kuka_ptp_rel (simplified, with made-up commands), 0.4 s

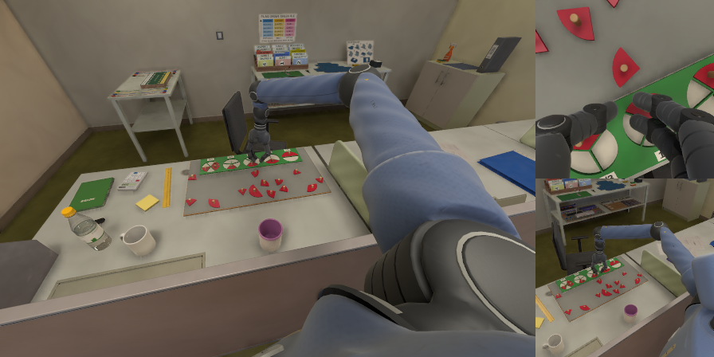R joints 96 46 -112 69 -73 16 74, 894 -495 77, -1 11 -99, 77 64 6, 15, tips 0 -20 176, 15 19 178, -15 17 178. Torso joints 654. Base. Head -34 42. Camera 127 -53 727, 62 -41 -67, -55 -83 0

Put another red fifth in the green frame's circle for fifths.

PTP_REL {A1 2.10, A2 9.86, A3 0.22, A4 16.56, A5 1.33, A6 -7.72, A7 16.11}
GRIP(15.8)
SET_torso({t1 -3.9})
